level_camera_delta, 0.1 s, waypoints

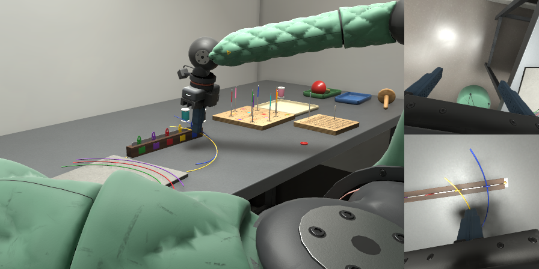R -11 351 1273, -10 99 11, 60 -3 80, 0. L -470 229 825, 0 100 0, 72 0 70, 110. Camera 398, 0 28 96, 100 -1 0

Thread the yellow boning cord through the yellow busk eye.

R480502509511487509500 L500500500500500500500
